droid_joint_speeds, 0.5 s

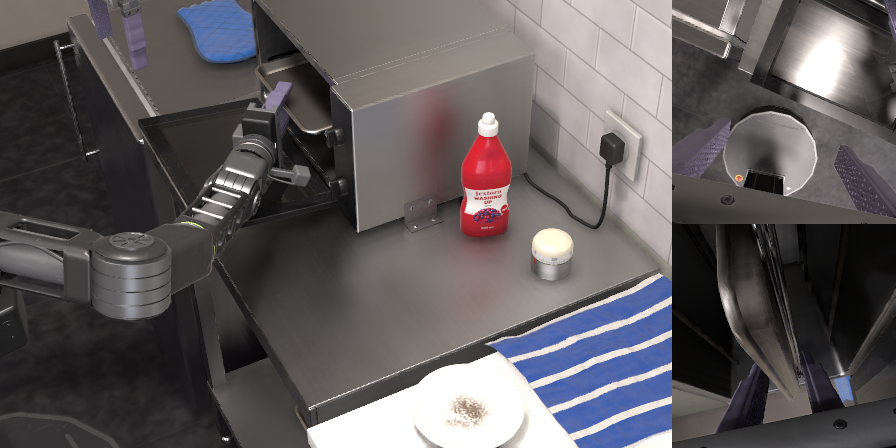R joints 63 68 60 109 100 21 -102, 674 -107 991, 77 63 -2, -2 0 -100, 34. L joints -59 26 -35 87 -4 81 27, 462 18 1123, 0 0 -100, 0 -100 0, 110. Torso joints 563. Camera -117 -1441 2030, 42 64 -65, 81 -59 -5

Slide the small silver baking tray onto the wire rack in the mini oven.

[0.05, -0.19, -0.04, 0.28, 0.59, 0.13, -0.41, 0.69, 0.00, 0.00, 0.00, 0.00, 0.00, 0.00, 0.00, 0.00, 0.000]
